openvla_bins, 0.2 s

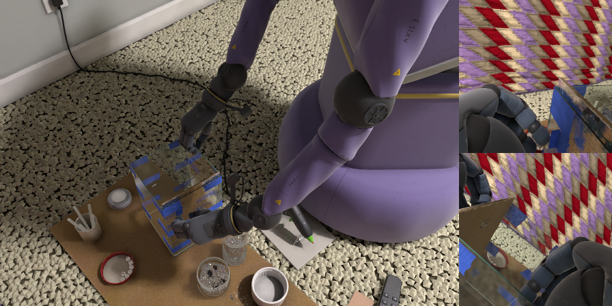R -88 -14 930, -16 72 67, -78 32 -53, 0, tips 16 32 104, 26 44 105, 7 44 105. L -97 152 844, -47 3 88, 78 -45 44, 13, tips 17 -24 105, 26 -53 105, 7 -53 105. Camera 942, 0 -65 -76

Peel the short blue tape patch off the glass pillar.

128 128 128 128 128 128 0 128 128 128 128 128 128 128 128 128 128 128 128 128 128 128 30 128 128 128 128 128 128 128 128 128
